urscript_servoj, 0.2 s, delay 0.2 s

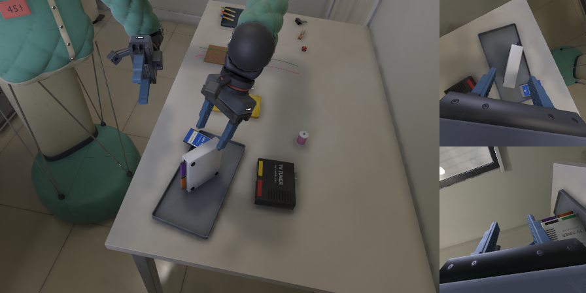R joints 134 -13 -129 126 -98 112 -101, 573 36 223, 74 -67 -7, -1 9 -100, 56. L joints 100 44 -97 107 109 -70 143, 746 93 175, -4 -38 -92, -99 12 0, 64. Torso joints 573. Camera 1036 -242 686, -38 49 -78, 72 69 8
servoj([2.3398, -0.2356, -2.2595, 2.1949, -1.7022, 1.9560, -1.7697]) # right
rq_move(125) # right
servoj([1.7394, 0.7685, -1.6891, 1.8626, 1.9096, -1.2154, 2.4880]) # left
rq_move(107) # left
set_torso([0.573])

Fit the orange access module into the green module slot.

servoj([2.3400, -0.2350, -2.2596, 2.1944, -1.7028, 1.9553, -1.7707]) # right
rq_move(123) # right
servoj([1.7597, 0.7789, -1.6655, 1.8530, 1.9376, -1.2560, 2.4783]) # left
